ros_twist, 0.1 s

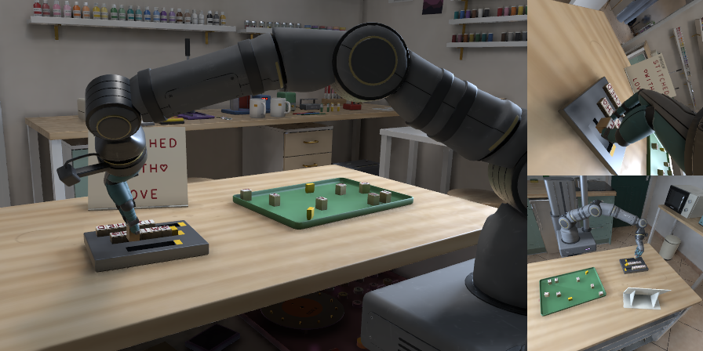R 451 399 59, -4 -26 -96, 99 -12 -1, 8, tips 12 24 104, 13 51 105, 5 38 53. Base. Camera -278 638 307, 82 -53 -22, -54 -84 1

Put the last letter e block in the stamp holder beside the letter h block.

twist: {linear: {x: 0.000, y: 0.003, z: -0.030}, angular: {x: 0.00, y: 0.00, z: 0.00}}
gripper: {position: 0.000}
thumb: {thumb_x: 0.000, thumb_y: 0.000, thumb_z: 0.000}
index: {index_x: 0.000, index_y: 0.000, index_z: 0.000}
middle: {middle_x: 0.000, middle_y: 0.000, middle_z: 0.000}
cmd_vel: {linear: {x: 0.000, y: 0.000}, angular: {z: 0.00}}
